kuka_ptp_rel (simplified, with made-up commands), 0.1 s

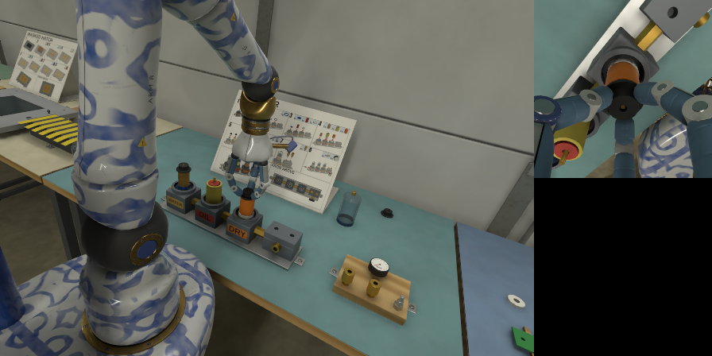R joints 11 0 8 127 0 54 166, 376 -17 141, 0 -1 -100, -98 -20 0, 23, tips 0 -18 146, 19 8 147, -17 11 147. Torso joints 507. Base. Camera -152 -301 510, 80 36 -48, 47 -87 13

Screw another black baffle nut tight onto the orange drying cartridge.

PTP_REL {A1 0.00, A2 -0.07, A3 0.01, A4 0.06, A5 0.01, A6 -0.01, A7 0.00}
GRIP(33.0)
SET_thumb({thumb_x 0.0, thumb_y -2.6, thumb_z 0.8})
SET_index({index_x 2.6, index_y 1.5, index_z 0.7})
SET_middle({middle_x -2.6, middle_y 1.0, middle_z 0.7})
